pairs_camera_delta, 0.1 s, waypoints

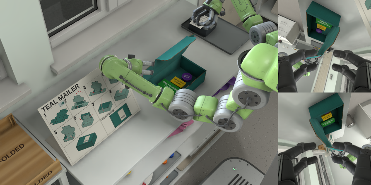R 287 -321 1743, -58 80 12, 48 46 -75, 34, tips 18 -25 130, 18 25 131, -18 25 131, -18 -25 130. L 26 -113 1567, 52 -6 85, -85 -17 50, 34, tips 18 25 130, 18 -25 131, -18 -25 131, -18 25 130. Base. Camera 1370, 0 -65 -76

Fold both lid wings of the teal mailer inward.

R: position x=-12 y=+3 z=+19 rotation rx=+21.6 ry=-14.7 rz=-6.9 grip=+2 thumb thumb_x=+0 thumb_y=+0 thumb_z=+0 index index_x=+0 index_y=+1 index_z=+0 middle middle_x=+0 middle_y=+1 middle_z=+0 ring ring_x=+0 ring_y=-1 ring_z=+0 | L: position x=-10 y=+1 z=+20 rotation rx=+5.9 ry=-7.1 rz=+25.3 grip=+3 thumb thumb_x=+0 thumb_y=+0 thumb_z=+0 index index_x=+0 index_y=-2 index_z=+0 middle middle_x=+0 middle_y=-1 middle_z=+0 ring ring_x=+0 ring_y=+1 ring_z=+0 | base forward=+0 left=+0 turn_left=+0.0
